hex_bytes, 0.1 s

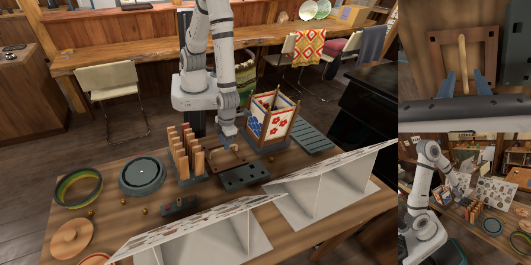R 97 612 608, 1 100 -1, 36 -1 -93, 36. Base. Camera 693, -1 67 74, 100 2 0

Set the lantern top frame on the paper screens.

7FB7FC873800800800AC1800800800
